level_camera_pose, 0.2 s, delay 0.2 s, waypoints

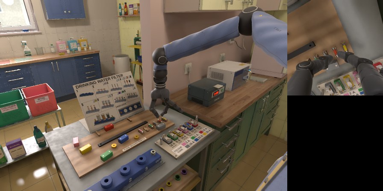R 82 534 896, 1 100 -1, 99 -1 17, 66, tips 0 -17 177, 15 15 178, -15 129 153. Base. Camera 596, -1 41 91, 100 4 0
R520634474501600499599499517066t500500500i500500500m500500500 B500500500

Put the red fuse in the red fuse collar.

R521638474501600500598499517066
